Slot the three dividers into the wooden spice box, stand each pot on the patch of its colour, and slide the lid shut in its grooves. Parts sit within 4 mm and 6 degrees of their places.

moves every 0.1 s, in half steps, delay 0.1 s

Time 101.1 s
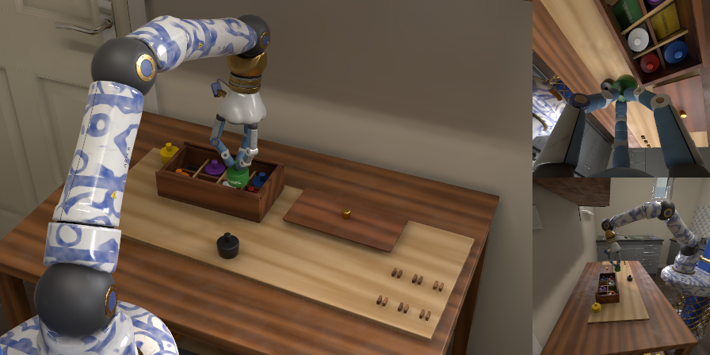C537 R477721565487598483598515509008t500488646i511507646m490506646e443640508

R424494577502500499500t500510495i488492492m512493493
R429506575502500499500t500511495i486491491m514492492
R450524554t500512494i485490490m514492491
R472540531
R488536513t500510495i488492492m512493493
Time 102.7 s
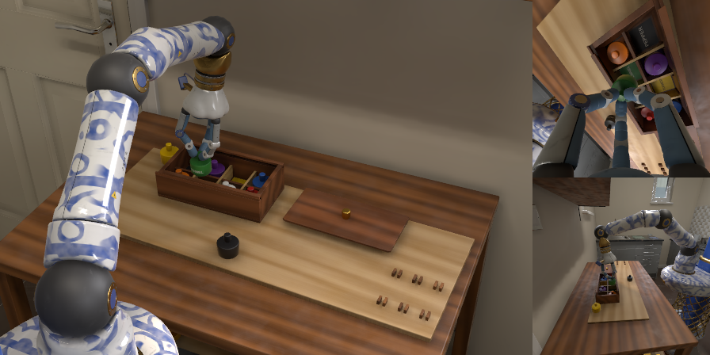C537 R460730583481598489598520510008t500488646i511506646m490506646e438651518

R501554502
R502546501m509494495
R500534500
R500522500
R500514500
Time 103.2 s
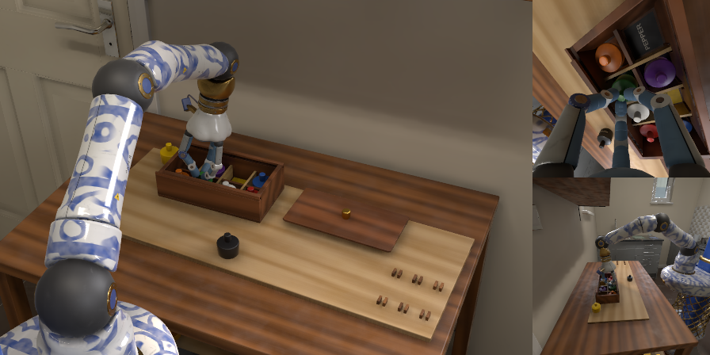C537 R460743583480597489597521510008t500488646i511506646m490505646e439656520

hold
hold
Rt500507497i492494495m508495496
Rt500502499i497498499m503498499
Rt500499500i501500500m499500500
R500500500t500499500i501501500m499501500
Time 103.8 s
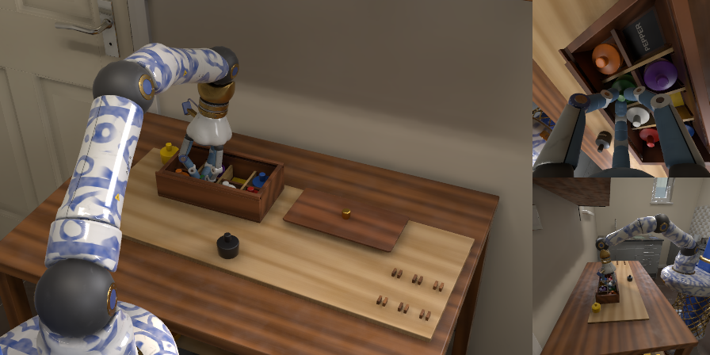C537 R460745583480598490597521510009t500487646i511507646m490506646e439656520

Rt500498500i501501500m498501500
Rt500498500i502501500m498501500
Rt500496500i503502500m497502500
Rt500497500
Ri502501500m497502500
R501496498t500499500
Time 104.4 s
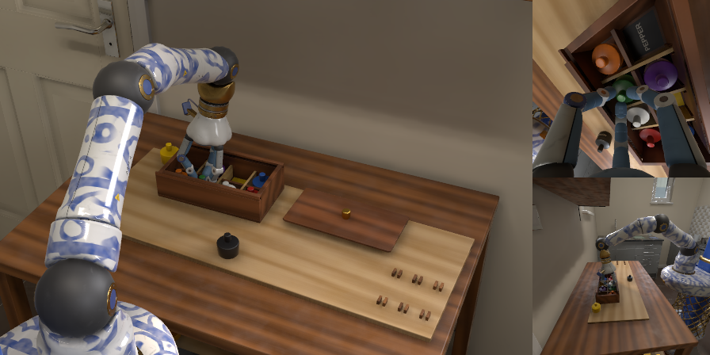C537 R460745583480598490597521510019t500482646i515509646m486508646e439656521

R501482498i501500500
R501466498t500499500m499501500
R503452489502506501500
R509446471504512501500
R517454444508522502500
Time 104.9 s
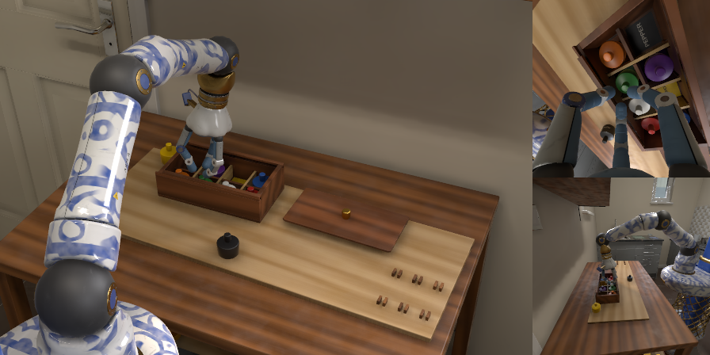C537 R460737582480598491598521508021t500481646i516509646m484509646e439652518

R526472422510530503500
R532488409511534505500
R530498407511536505500
R530504407511536503500
R531506405511534503500
